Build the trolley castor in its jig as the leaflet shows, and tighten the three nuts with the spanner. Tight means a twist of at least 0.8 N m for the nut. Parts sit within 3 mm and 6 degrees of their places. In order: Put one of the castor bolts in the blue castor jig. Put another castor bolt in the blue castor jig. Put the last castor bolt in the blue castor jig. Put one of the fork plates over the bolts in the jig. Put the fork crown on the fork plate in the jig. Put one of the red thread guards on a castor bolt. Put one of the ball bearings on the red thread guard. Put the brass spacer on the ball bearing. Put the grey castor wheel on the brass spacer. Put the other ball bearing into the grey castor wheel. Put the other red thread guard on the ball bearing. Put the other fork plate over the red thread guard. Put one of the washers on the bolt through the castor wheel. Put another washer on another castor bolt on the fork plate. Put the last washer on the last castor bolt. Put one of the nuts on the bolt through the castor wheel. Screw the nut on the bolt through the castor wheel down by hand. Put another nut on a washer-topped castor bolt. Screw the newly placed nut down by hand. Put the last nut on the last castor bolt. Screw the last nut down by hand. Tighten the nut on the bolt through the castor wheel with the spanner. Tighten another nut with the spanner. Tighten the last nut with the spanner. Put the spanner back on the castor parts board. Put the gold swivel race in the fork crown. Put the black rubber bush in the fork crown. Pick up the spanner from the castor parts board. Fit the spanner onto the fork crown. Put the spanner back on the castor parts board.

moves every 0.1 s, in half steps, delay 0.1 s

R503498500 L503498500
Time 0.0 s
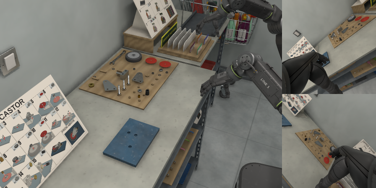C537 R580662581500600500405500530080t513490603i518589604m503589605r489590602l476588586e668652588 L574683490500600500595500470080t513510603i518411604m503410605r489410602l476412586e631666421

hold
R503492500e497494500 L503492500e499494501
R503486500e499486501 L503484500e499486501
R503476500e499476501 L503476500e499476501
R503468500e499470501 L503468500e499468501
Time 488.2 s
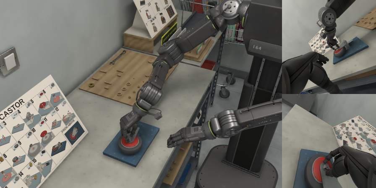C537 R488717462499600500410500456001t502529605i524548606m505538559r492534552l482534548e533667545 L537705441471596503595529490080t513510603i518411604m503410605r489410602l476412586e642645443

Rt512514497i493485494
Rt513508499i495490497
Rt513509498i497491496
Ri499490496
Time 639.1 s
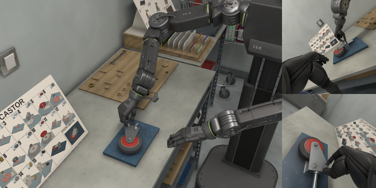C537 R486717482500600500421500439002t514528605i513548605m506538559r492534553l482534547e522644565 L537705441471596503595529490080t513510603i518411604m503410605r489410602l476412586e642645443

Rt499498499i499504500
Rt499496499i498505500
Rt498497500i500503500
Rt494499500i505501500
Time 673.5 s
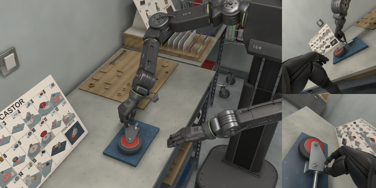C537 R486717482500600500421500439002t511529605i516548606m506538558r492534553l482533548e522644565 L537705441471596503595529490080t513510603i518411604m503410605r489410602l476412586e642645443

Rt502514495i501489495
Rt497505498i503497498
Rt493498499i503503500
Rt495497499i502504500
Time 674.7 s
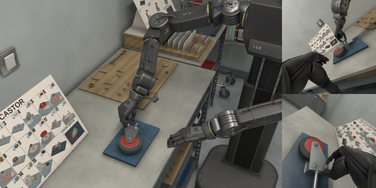C537 R486717482500600500421500439008t512525604i514554605m505537561r492534554l482533548e522644565 L537705441471596503595529490080t513510603i518411604m503410605r489410602l476412586e642645443

Ri499495500m500500501
Rt500505500i500495500
Rt500499500i501494500
Rt501506498i501495498
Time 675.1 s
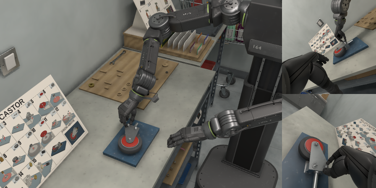C537 R486717482500600500421500439004t512528605i513551606m505537562r492534555l482532550e522644565 L537705441471596503595529490080t513510603i518411604m503410605r489410602l476412586e642645443

Rt501512496i501490496m500500498r500500498l500500498
Rt502518494i502487494m500500497
Rr500500498l501500498
Rm500500497r500500498l501501498
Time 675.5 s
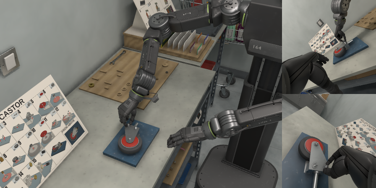C537 R486717482500600500421500439002t512529604i513549605m505537560r492534553l482532548e522644565 L537705441471596503595529490080t513510603i518411604m503410605r489410602l476412586e642645443

Ri502487495r500500498
Rm500500497r500500498l500500498
hold
Rm500500497r500500498l500500498
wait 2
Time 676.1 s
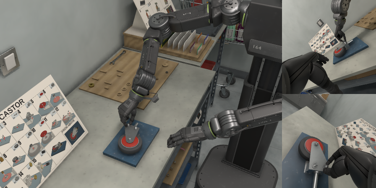C537 R486717482500600500421500439002t512529604i513549605m505537555r492534550l482533545e522644565 L537705441471596503595529490080t513510603i518411604m503410605r489410602l476412586e642645443

Rm500500498r500501498l500501499
hold
hold
hold
Rm500501499r499501499l500501499
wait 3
Rt502511496i502490496m500500501r500500501l500500501
Rt500497500i500503500m500500502
Rt499495500i501505500r500499502l500499502
Rt496497500i504503500m500500502r500499502
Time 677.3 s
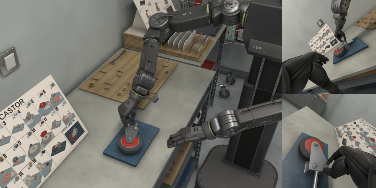C537 R486717482500600500421500439003t512528604i513550605m505538553r491536548l481535544e522644565 L537705441471596503595529490080t513510603i518411604m503410605r489410602l476412586e642645443

Rt492501500i507500500
Rt490504500i508496500m500499502r500500502l501500501
Rt493506500i506495500l501500501
Rt500508500i501493499
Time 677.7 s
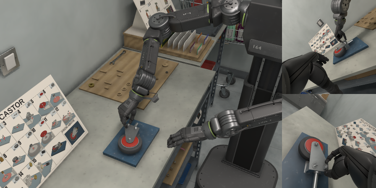C537 R486717482500600500421500439005t505527605i521552605m505538556r491535550l482534545e522644565 L537705441471596503595529490080t513510603i518411604m503410605r489410602l476412586e642645443

Rt508511499i496489497m500500501l500500501
Rt512514497i494486495r500500501
Rt514509498i496490496
hold
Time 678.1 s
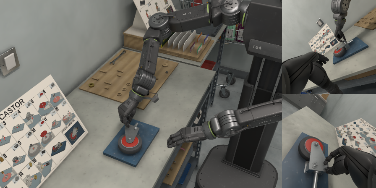C537 R486717482500600500421500439000t504533605i520546605m505537557r491535552l482534546e522644565 L537705441471596503595529490080t513510603i518411604m503410605r489410602l476412586e642645443

Rt513510497m500500501
Rt511513496i497489495
Rt510514494i496488494
Rt509515494i496487494
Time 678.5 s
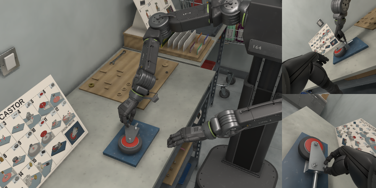C537 R486717482500600500421500439000t509530605i520547605m505537558r491535552l482534547e522644565 L537705441471596503595529490080t513510603i518411604m503410605r489410602l476412586e642645443

Rt509516494
Rt507518493l501500501
hold
Rt500501499i500502500
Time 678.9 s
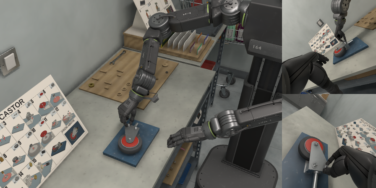C537 R486717482500600500421500439002t513528605i513548605m505537558r491535552l482534547e522644565 L537705441471596503595529490080t513510603i518411604m503410605r489410602l476412586e642645443

Rt500497499i499504500
Rt500496499i499505500
Rt498497500i502503500
Rt493500500i506501500
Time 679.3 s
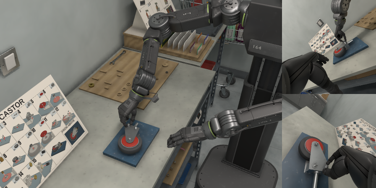C537 R486717482500600500421500439006t513526604i513552605m505537558r491535552l482534548e522644565 L537705441471596503595529490080t513510603i518411604m503410605r489410602l476412586e642645443

Rt490503500i509497500
Rt491506500i509495500
Rt496507500i504494500
Rt505510499i498490498
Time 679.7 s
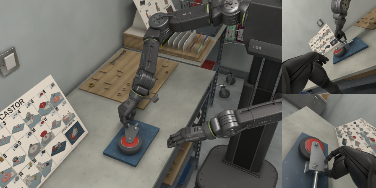C537 R486717482500600500421500439004t503527604i522551605m505537558r491535552l482534548e522644565 L537705441471596503595529490080t513510603i518411604m503410605r489410602l476412586e642645443

Rt511514497i494486495
Rt512514497i494486495
Rt513509498i496491496
hold
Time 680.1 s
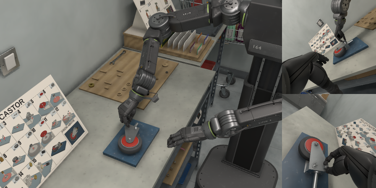C537 R486717482500600500421500439000t504533604i520544605m505537558r491535552l482534548e522644565 L537705441471596503595529490080t513510603i518411604m503410605r489410602l476412586e642645443

Rt512508497i498493496
Rt512509496i497491495
Rt512510496i497490495
Rt512511496
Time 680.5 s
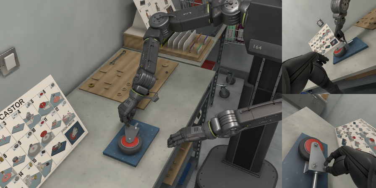C537 R486716482500600500421499439000t506534604i519544604m505537558r491535552l482534548e522644565 L537705441471596503595529490080t513510603i518411604m503410605r489410602l476412586e642645443

Rt511512495
Ri499489495
hold
Rt506493501i497507501
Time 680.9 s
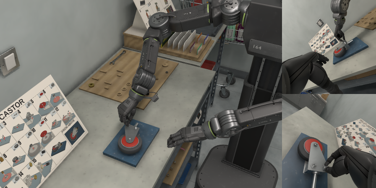C537 R485716482499600500421499439000t507534603i516544604m505537558r491535552l482534548e522644565 L537705441471596503595529490080t513510603i518411604m503410605r489410602l476412586e642645443

Rt506490501i498510501
Rt504491501i499510501
Rt498496501i503507501
R503498500t492501500i508500500
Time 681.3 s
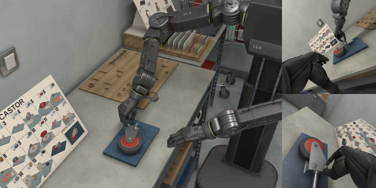C537 R486717482500600500421500439006t512526604i513552605m505537558r491535552l482534548e522644565 L537705441471596503595529490080t513510603i518411604m503410605r489410602l476412586e642645443

Rt490505500i510496500
Rt493506500i506494500
Rt501509500i500492499
Rt509512499i495488497
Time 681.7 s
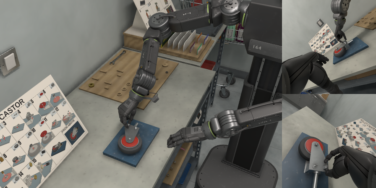C537 R486717482500600500421500439002t502529604i523550605m505537558r491535552l482534548e522644565 L537705441471596503595529490080t513510603i518411604m503410605r489410602l476412586e642645443

Rt512514497i494486495
Rt513509498i496491497
Rt513508498i498493497
Rt512507498i498493497
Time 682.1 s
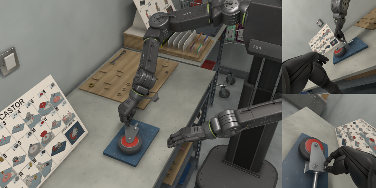C537 R486716482500600500421500439000t505536604i519543604m505537558r491535552l482534548e522644565 L537705441471596503595529490080t513510603i518411604m503410605r489410602l476412586e642645443

Rt512509497i497492496
Rt512510496i497491495
Rt512511495
Rt512512495
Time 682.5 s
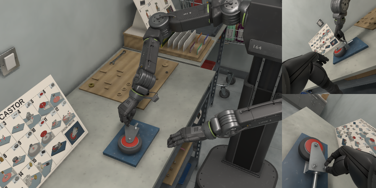C537 R486716482500600500421499439000t505534604i516545604m505537558r491535552l482534548e522644565 L537705441471596503595529490080t513510603i518411604m503410605r489410602l476412586e642645443

hold
hold
Rt506494501i498506501
Rt506491501i497509501
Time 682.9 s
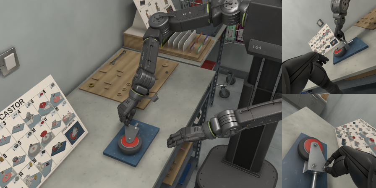C537 R485716482499600499421499439000t507534603i515544604m505537558r491535552l482534548e522644565 L537705441471596503595529490080t513510603i518411604m503410605r489410602l476412586e642645443

Rt506491501i498509501
Rt500495500i501507501
R501498501t493500500i506501500
Rt490504500i510497500
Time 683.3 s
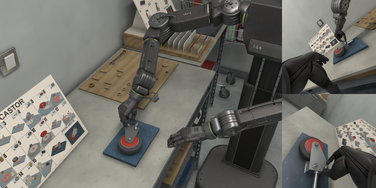C537 R486717482500600500421500439007t512525604i514553605m505537558r491535552l482534548e522644565 L537705441471596503595529490080t513510603i518411604m503410605r489410602l476412586e642645443

Rt491505500i509495500
Rt498507500i503493500
Rt506511499i496489497
Rt511514498i493486495
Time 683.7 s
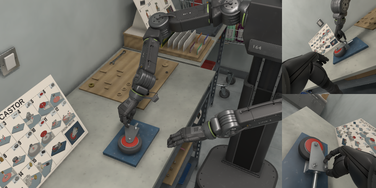C537 R486717482500600500421500439001t502530604i524548605m505537558r491535552l482534548e522644565 L537705441471596503595529490080t513510603i518411604m503410605r489410602l476412586e642645443

Rt513509499i495490497
Ri498494498
Rt512507498i498493497
Rt510508497i498493496
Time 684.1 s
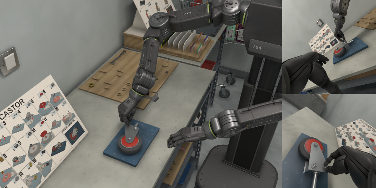C537 R486716482500600500421499439000t507535604i519543604m505537558r491535552l482534548e522644565 L537705441471596503595529490080t513510603i518411604m503410605r489410602l476412586e642645443

Rt510509496i497492495
Rt510511495i498491495
hold
R504502502t510513494
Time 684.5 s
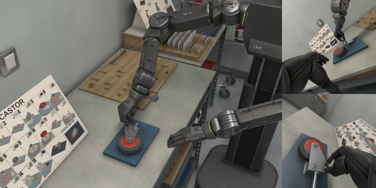C537 R486716482500600500421500439000t507533604i516545604m505537558r491535552l482534548e522644565 L537705441471596503595529490080t513510603i518411604m503410605r489410602l476412586e642645443

Ri500489495
Rt506497501i497505501
Rt506494501i497507501
Rt506492501i499509501
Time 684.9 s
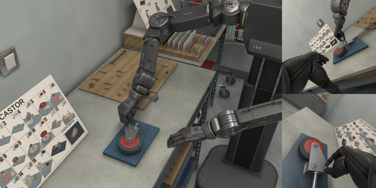C537 R486716482500600500421499439000t507532603i514545604m505537558r491535552l482534548e522644565 L537705441471596503595529490080t513510603i518411604m503410605r489410602l476412586e642645443

Rt501495500i500506500
R503498500t495498500i505502500
Rt491502500i509498500
Rt490505500i509495500
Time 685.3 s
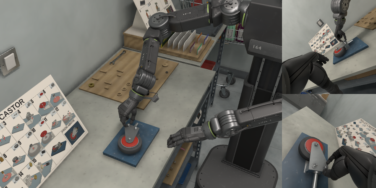C537 R486717482500600500421500439008t511525604i515554605m505537558r491535552l482534548e522644565 L537705441471596503595529490080t513510603i518411604m503410605r489410602l476412586e642645443

Rt495507500i505494500
Rt503510499i499491498
Rt510513498i495487496
Rt512514497i494486495
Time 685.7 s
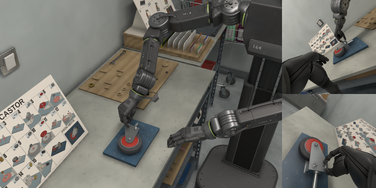C537 R486716482500600500421500439000t503532604i523547605m505537558r491535552l482534548e522644565 L537705441471596503595529490080t513510603i518411604m503410605r489410602l476412586e642645443

Rt512507499i496493498
Rt512506499
Rt512507498i498494497
Rt512509497i498493496
